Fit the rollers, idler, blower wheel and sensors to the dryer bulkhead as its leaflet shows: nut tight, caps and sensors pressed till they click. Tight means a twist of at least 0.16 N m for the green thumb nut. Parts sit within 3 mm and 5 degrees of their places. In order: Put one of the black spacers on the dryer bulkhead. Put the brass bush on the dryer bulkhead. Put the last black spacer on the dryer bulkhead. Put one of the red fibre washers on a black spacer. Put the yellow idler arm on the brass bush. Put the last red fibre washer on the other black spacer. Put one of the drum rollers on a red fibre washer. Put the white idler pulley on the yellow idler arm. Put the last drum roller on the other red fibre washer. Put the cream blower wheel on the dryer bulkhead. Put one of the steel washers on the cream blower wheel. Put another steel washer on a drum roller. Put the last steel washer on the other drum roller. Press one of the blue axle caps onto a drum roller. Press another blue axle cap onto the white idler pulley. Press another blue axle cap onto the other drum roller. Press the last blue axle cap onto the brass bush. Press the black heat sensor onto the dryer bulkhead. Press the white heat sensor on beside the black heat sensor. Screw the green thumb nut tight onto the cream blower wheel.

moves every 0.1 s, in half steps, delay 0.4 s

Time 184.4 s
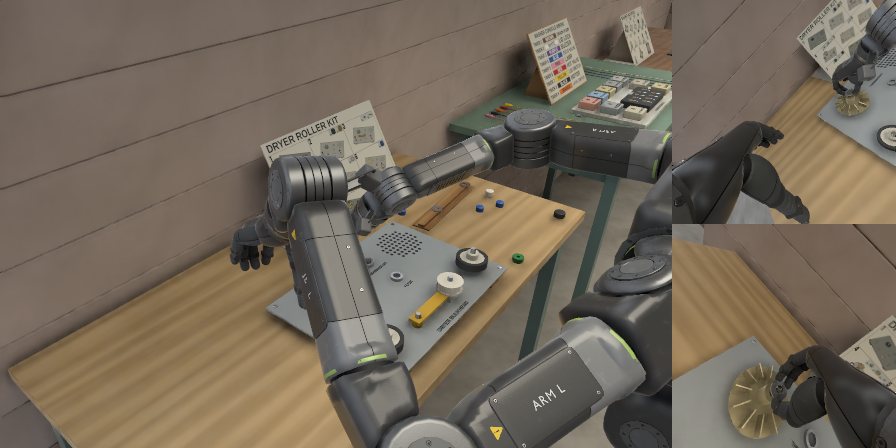C531 R497667481499600501408498540020t515528624i524565625m506562625r489543556l478542551e593605502 L478617406500600500558500418096t515512623i521394624m504394625r487393622l472396602e515608323

hold
hold
hold
hold
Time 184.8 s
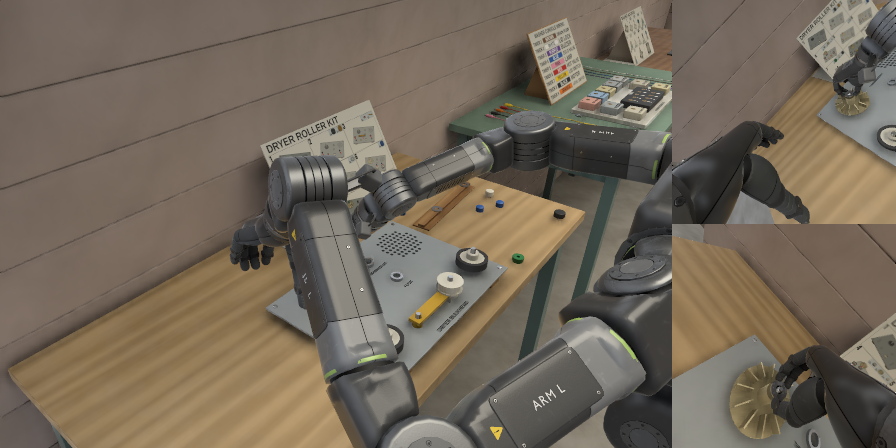C531 R497669481498600501408498540020t515528624i524565625m506562625r489543556l478542551e593606502 L478617406500600500558500418096t515512623i521394624m504394625r487393622l472396602e515608323

hold
R504496502
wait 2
R503498500
hold
R503500500
R503504500e496496496
R503510500
R503512500
R503510500t501512497i498493498m500495498
